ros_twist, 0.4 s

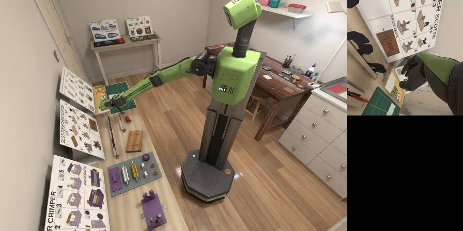R 305 -802 137, -45 -60 -66, 77 -64 7, 20, tips 15 29 124, 24 64 125, 7 64 126, -10 40 66. Base. Camera 867 105 940, -63 -36 -69, -49 87 0

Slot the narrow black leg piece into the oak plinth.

twist: {linear: {x: 0.049, y: 0.018, z: -0.096}, angular: {x: 0.21, y: 0.01, z: 0.08}}
gripper: {position: 0.020}
thumb: {thumb_x: 0.000, thumb_y: 0.000, thumb_z: 0.000}
index: {index_x: 0.000, index_y: 0.000, index_z: 0.000}
middle: {middle_x: 0.000, middle_y: 0.000, middle_z: 0.000}
ring: {ring_x: 0.000, ring_y: 0.000, ring_z: 0.000}
cmd_vel: {linear: {x: 0.000, y: 0.000}, angular: {z: 0.000}}
